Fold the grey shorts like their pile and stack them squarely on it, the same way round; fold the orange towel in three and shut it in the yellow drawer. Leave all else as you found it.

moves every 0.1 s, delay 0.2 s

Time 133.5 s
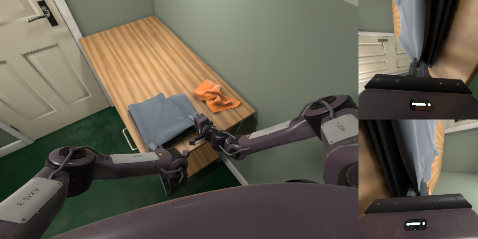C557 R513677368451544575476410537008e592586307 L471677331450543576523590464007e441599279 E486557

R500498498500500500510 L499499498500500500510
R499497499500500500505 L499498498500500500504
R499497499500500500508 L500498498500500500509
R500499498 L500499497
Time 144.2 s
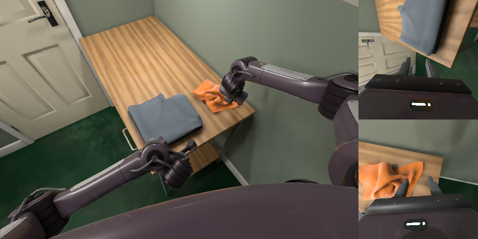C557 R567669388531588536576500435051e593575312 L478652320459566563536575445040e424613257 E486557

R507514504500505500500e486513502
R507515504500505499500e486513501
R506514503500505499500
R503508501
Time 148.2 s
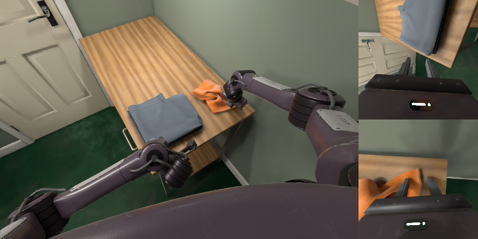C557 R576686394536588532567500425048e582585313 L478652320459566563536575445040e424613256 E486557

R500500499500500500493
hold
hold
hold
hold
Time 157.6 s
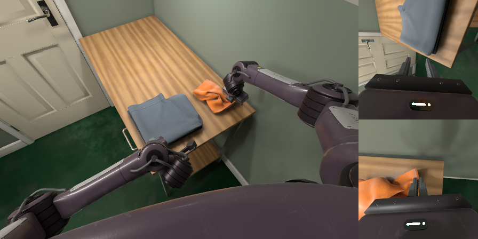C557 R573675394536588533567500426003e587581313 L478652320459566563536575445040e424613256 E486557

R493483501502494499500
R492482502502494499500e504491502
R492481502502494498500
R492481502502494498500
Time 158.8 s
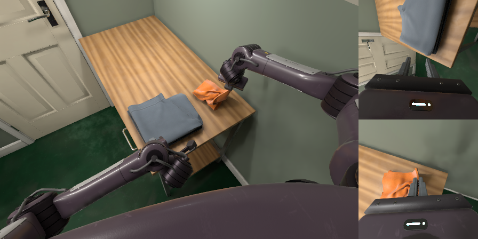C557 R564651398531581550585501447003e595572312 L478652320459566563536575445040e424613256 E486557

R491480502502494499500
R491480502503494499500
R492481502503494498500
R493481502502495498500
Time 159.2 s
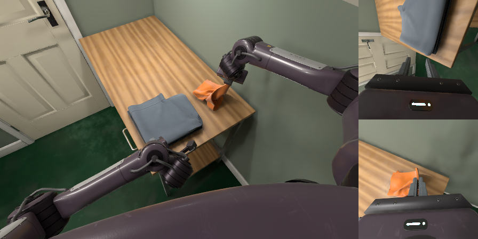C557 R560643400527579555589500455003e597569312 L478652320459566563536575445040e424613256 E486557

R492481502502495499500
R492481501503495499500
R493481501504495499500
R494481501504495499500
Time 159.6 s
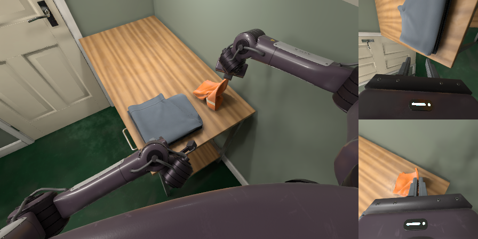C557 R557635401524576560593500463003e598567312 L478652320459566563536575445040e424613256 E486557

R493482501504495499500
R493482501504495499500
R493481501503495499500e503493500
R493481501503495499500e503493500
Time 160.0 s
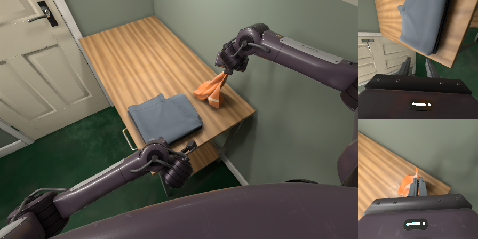C557 R554627403521572566595501470003e600565311 L478652320459566563536575445040e424613256 E486557

R493481501504495499500e504493499
R493481501504495500500
R494482501503494499500
R494482501504494499500
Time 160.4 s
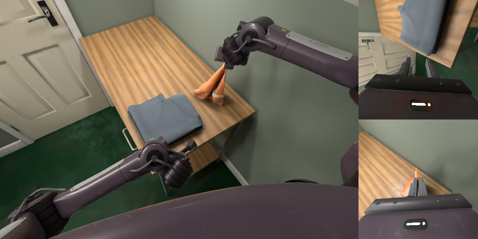C557 R551619404516568571597501477003e603561310 L478652320459566563536575445040e424613256 E486557

R494481501504495499500
R493481500504495499500
R494482500504495499500
R494482500503495500500
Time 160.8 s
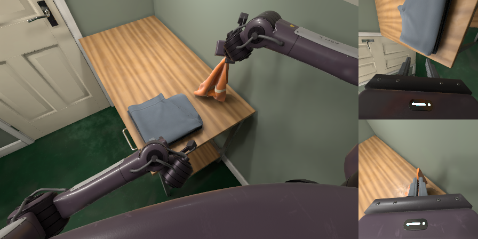C557 R549613405511565575599501484003e605559308 L478652320459566563536575445040e424613256 E486557

R494481501503495500500
R494482500504495499500
R496489499
hold
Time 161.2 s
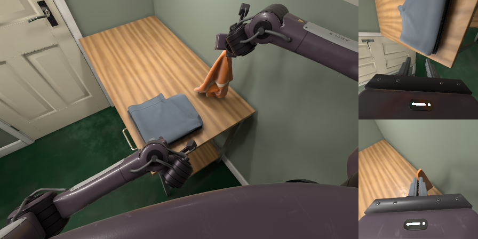C557 R546604406505560580600501493003e607558307 L478652320459566563536575445040e424613256 E486557

hold
hold
hold
hold
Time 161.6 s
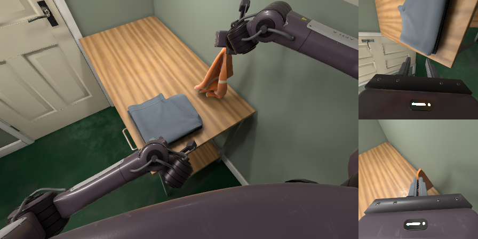C557 R545601406504558581600500495003e607557306 L478652320459566563536575445040e424613256 E486557

hold
R499499498
hold
hold
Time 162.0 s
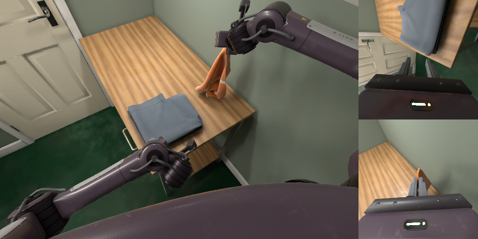C557 R545601406504558581600500495003e607557306 L478652320459566563536575445040e424613256 E486557

hold
hold
hold
hold
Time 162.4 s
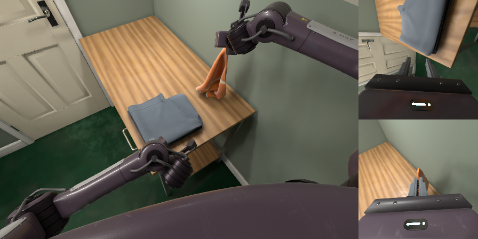C557 R545602406504558581600500495003e607557306 L478652320459566563536575445040e424613256 E486557

hold
R498493498501499500500
R497487498502498500500
R497483499503498500500
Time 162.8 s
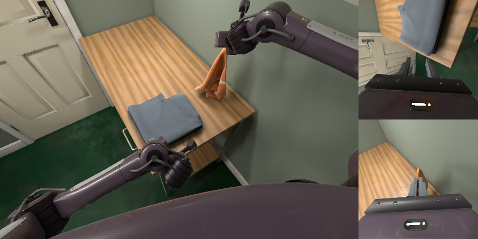C557 R545601406504558581600500495003e607557306 L478652320459566563536575445040e424613256 E486557

R498481499504498500500
R497478499505498500500
R497477499505497500500
R497476499504497501500e502493497
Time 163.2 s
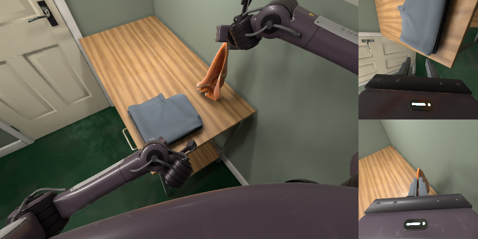C557 R545594406501554584600500498003e609556305 L478652320459566563536575445040e424613256 E486557

R496475499505497501500e503493497
R496474499505497500500e503495498
R496473499505497500500e502496498
R495472499506496500500e502496496
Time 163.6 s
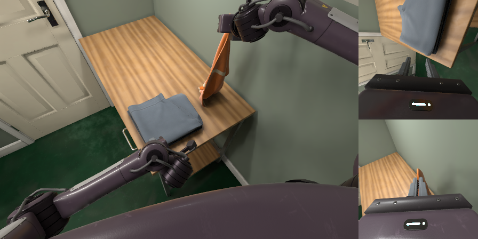C557 R543584406497548588600501503003e611553303 L478652320459566563536575445040e424613256 E486557

R495472499506496500500
R496472499506497501500
R496472499506497501500
R496472499505496500500
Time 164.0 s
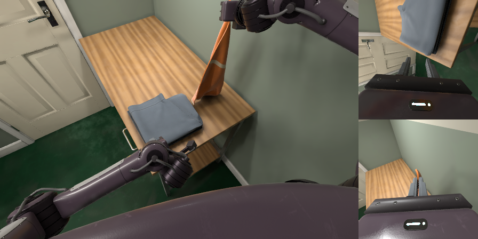C557 R542574406493542591600501508003e612552301 L478652320459566563536575445040e424613256 E486557

R496472498505496500500
R496473498505497500500
R496475499505497500500
R496476499505497501500
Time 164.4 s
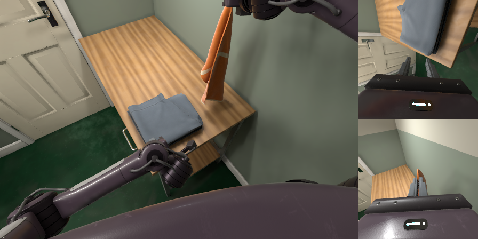C557 R540560407487533593599501514003e614550300 L478652320459566563536575445040e424613256 E486557

R497476499505497501500
R496478498504498500500
R497480498504498500500
R497483498504498500500
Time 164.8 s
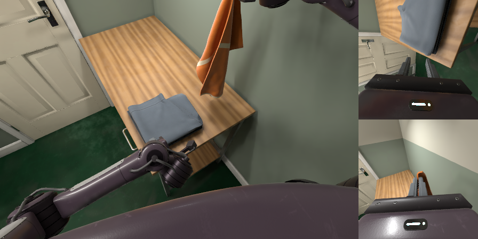C557 R539550407483527595598501518003e614549299 L478652320459566563536575445040e424613257 E486557

R497486498503498500500
R498491498
Re500495501
hold
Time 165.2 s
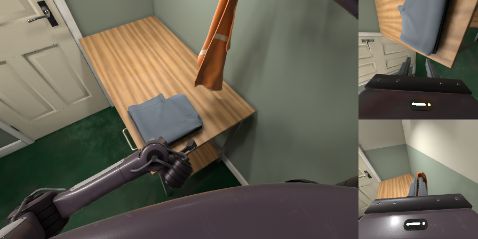C557 R538544407480522596598500520003e614549299 L478652320459566563536575445040e424613257 E486557

hold
hold
hold
hold
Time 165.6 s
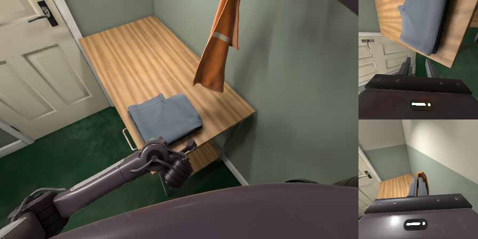C557 R538543407480522595598500520003e614547299 L478652320459566563536575445040e424613256 E486557

hold
hold
hold
hold
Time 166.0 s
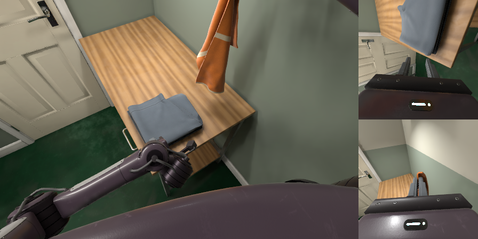C557 R538544407480522595598500520003e614547299 L478652320459566563536575445040e424613256 E486557

hold
hold
hold
hold
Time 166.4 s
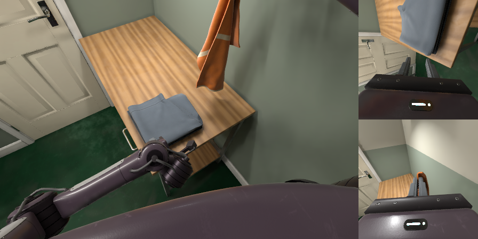C557 R538544407480522595598500520003e614547299 L478652320459566563536575445040e424613256 E486557

hold
hold
hold
hold
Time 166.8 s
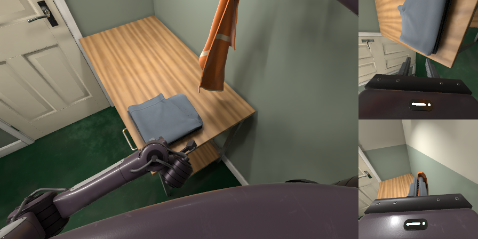C557 R538544407480522595598500520003e614547299 L478652320459566563536575445040e424613256 E486557

hold
hold
hold
hold
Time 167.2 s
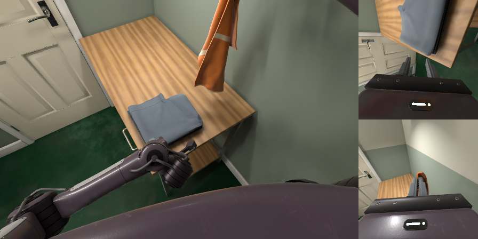C557 R538544407480522595598500520003e614547299 L478652320459566563536575445040e424613256 E486557

hold
hold
hold
hold
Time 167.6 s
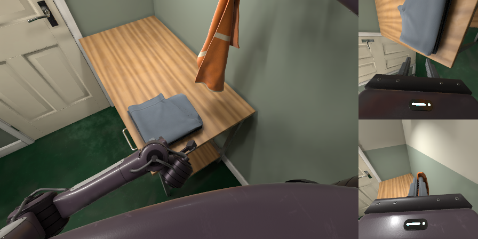C557 R538544407480522595598500520003e614547299 L478652320459566563536575445040e424613256 E486557

hold
hold
hold
hold
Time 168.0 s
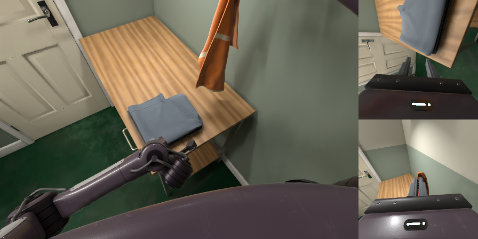C557 R538544407480522595598500520003e614547299 L478652320459566563536575445040e424613256 E486557

hold
hold
hold
hold
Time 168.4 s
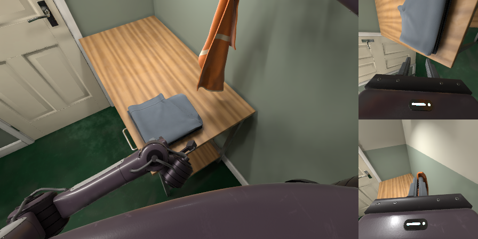C557 R538544407480522595598500520003e614547299 L478652320459566563536575445040e424613256 E486557

hold
hold
hold
hold
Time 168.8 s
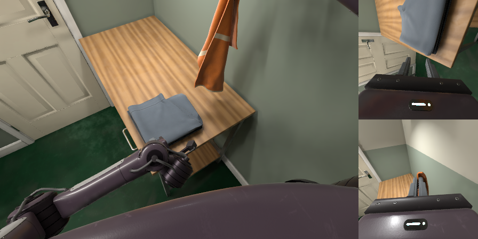C557 R538544407480522595598500520003e614547299 L478652320459566563536575445040e424613256 E486557

hold
hold
hold
hold
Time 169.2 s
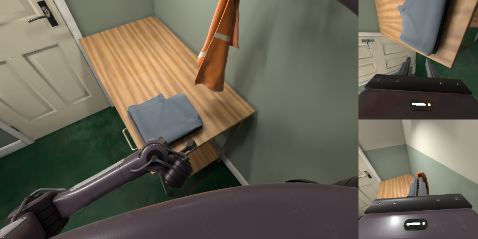C557 R538544407480522595598500520003e614547299 L478652320459566563536575445040e424613256 E486557

hold
hold
hold
hold
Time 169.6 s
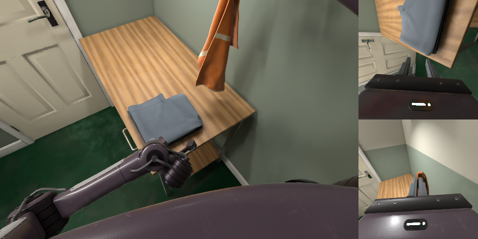C557 R538544407480522595598500520003e614547299 L478652320459566563536575445040e424613256 E486557

hold
hold
hold
hold
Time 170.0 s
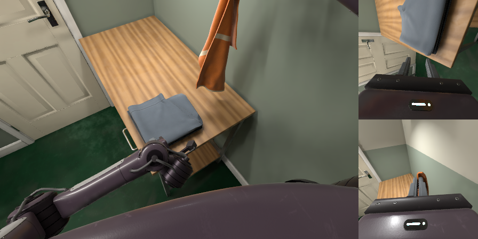C557 R538544407480522595598500520003e614547299 L478652320459566563536575445040e424613256 E486557

hold
hold
hold
hold
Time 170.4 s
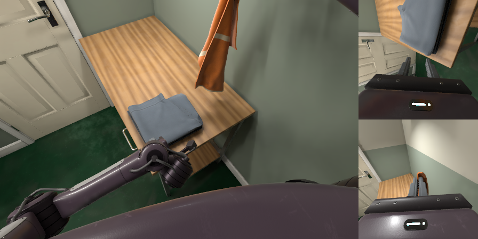C557 R538544407480522595598500520003e614547299 L478652320459566563536575445040e424613256 E486557

hold
hold
hold
hold
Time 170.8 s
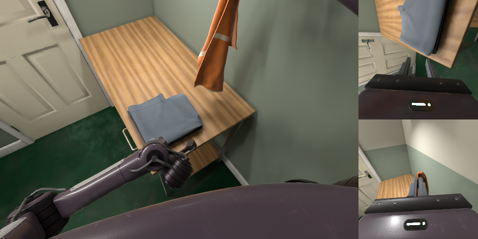C557 R538544407480522595598500520003e614547299 L478652320459566563536575445040e424613256 E486557

hold
hold
hold
hold
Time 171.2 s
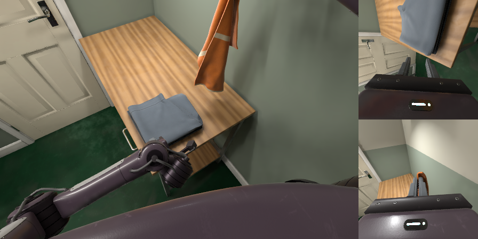C557 R538544407480522595598500520003e614547299 L478652320459566563536575445040e424613256 E486557

hold
hold
hold
hold
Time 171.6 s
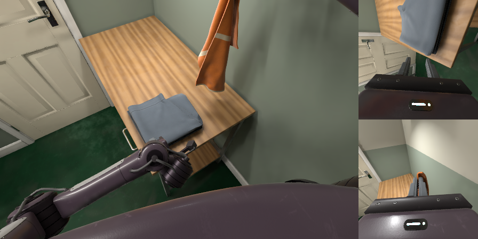C557 R538544407480522595598500520003e614547299 L478652320459566563536575445040e424613256 E486557

hold
hold
hold
hold
